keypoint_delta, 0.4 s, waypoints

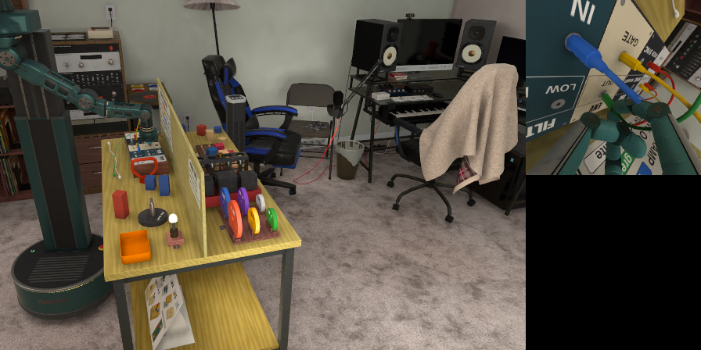R -566 878 2121, -17 63 76, -16 -78 61, 16, tips 0 28 103, 9 5 147, -9 5 148. Base. Camera 1792, 1 45 89, 100 -3 0

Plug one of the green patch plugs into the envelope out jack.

R499519501497490507502514489t500500499i487493492m513493492
